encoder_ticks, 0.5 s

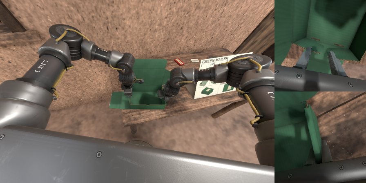R joints 86 18 -116 102 -60 -26 -17, 525 -131 28, 29 3 -96, 14 -99 1, 9. L joints 93 14 -114 107 -68 -12 -82, 493 119 84, 16 2 -99, -98 -12 -16, 46. Torso joints 724. Base. Head 8 55. Camera 120 10 649, 57 8 -82, 14 -99 0
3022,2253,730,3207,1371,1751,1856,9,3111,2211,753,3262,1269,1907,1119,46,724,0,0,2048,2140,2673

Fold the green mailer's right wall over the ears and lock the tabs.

3015,2275,721,3251,1408,1644,1850,6,3101,2211,749,3249,1275,1910,1108,47,724,0,0,2048,2138,2673
